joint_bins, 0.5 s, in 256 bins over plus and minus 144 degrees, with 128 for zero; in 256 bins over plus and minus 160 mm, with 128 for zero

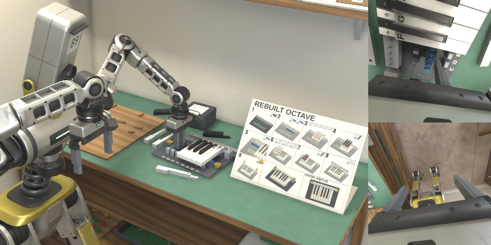R joints 139 35 -99 106 -46 98 -109, 322 -112 341, 0 0 -100, 0 -100 0, 110. L joints 42 122 -75 117 101 -56 -11, 199 525 44, 0 -1 -100, -11 -99 1, 24. Torso joints 410. Base. Camera 1097 -967 1033, -45 77 -46, 86 52 2

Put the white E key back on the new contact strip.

128 128 128 128 128 128 128 255 132 140 123 132 133 128 118 55 128 128 128 128
